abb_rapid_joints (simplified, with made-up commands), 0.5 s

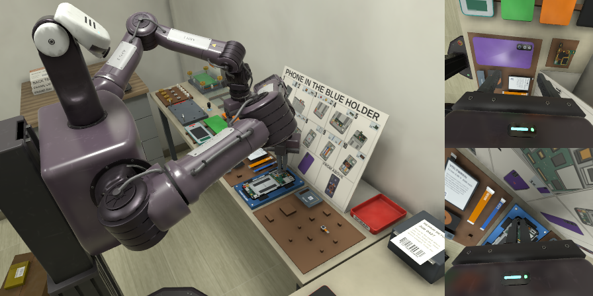R joints 104 -2 -117 64 -71 24 112, 555 21 39, 1 -1 -100, 71 -70 1, 5. L joints 125 34 -131 94 -68 27 55, 527 223 96, 0 0 -100, 100 0 0, 81. Torso joints 676. Base. Camera 75 -651 723, 31 75 -58, 88 -45 -11
T_ROB_R: MoveAbsJ [104.4,-2.5,-116.6,63.9,-71.4,24.0,111.8], v10, fine, tool0;
T_ROB_R: g_MoveTo 5.0;
T_ROB_L: MoveAbsJ [124.5,34.0,-131.2,94.0,-68.0,26.6,54.7], v10, fine, tool0;
T_ROB_L: g_MoveTo 81.0;
Set_torso [676.3];
Set_base [0.0,0.0,0.0];

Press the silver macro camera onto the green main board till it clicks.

T_ROB_R: MoveAbsJ [103.7,-2.6,-116.8,63.4,-71.1,24.1,111.5], v20, fine, tool0;
T_ROB_R: g_MoveTo 10.0;
Set_base [0.1,-0.1,0.0];
